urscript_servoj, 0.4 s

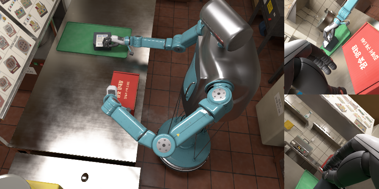R joints 25 18 -1 62 -45 15 61, 660 -336 935, 81 8 -59, 58 6 81, 0, tips 15 42 124, 21 53 125, 4 54 125. L joints 70 44 -65 87 106 -55 -57, 535 140 1049, 19 -21 -96, -11 97 -24, 40, tips 15 -19 124, 21 -74 126, 4 -75 125. Torso joints 383. Base. Camera 363 790 2115, 1 -54 -84, -100 -9 4
servoj([0.4284, 0.3057, -0.0139, 1.0888, -0.7796, 0.2672, 1.0585]) # right
rq_move(255) # right
set_thumb([0.015, 0.042, 0.124]) # right
set_index([0.021, 0.053, 0.125]) # right
set_middle([0.004, 0.054, 0.125]) # right
servoj([1.2149, 0.7735, -1.1422, 1.5123, 1.8527, -0.9628, -0.9989]) # left
rq_move(148) # left
set_thumb([0.015, -0.019, 0.124]) # left
set_index([0.021, -0.074, 0.126]) # left
set_middle([0.004, -0.075, 0.125]) # left
set_torso([0.383])
set_base([0.000, 0.000, 0.0000])

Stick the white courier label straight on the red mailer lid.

servoj([0.3860, 0.4342, -0.1440, 1.2755, -0.7463, 0.1089, 1.2046]) # right
rq_move(254) # right
set_thumb([0.016, 0.051, 0.120]) # right
set_index([0.021, 0.046, 0.122]) # right
set_middle([0.004, 0.050, 0.123]) # right
servoj([1.2149, 0.7728, -1.1420, 1.5105, 1.8533, -0.9634, -1.0001]) # left
set_thumb([0.015, -0.020, 0.125]) # left
set_index([0.021, -0.075, 0.126]) # left
set_base([0.000, 0.000, -0.0001])
